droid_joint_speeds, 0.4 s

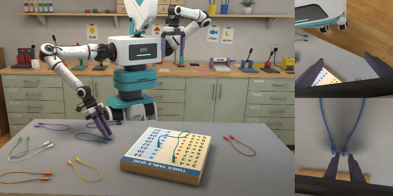R joints 26 97 -69 124 -117 19 -172, 366 -353 34, 46 30 -84, -54 84 0, 28. L joints 141 38 -93 116 -42 97 -100, 277 129 413, 0 0 -100, 0 100 0, 128. Torso joints 376. Base. Camera 1597 -873 660, -81 50 -30, 53 85 1

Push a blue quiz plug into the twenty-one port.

[-0.09, -0.11, 0.00, -0.10, -0.18, -0.05, 0.11, 0.78, 0.00, 0.00, 0.00, 0.00, 0.00, 0.00, 0.00, 0.00, 0.001, 0.000, 0.000, 0.000]
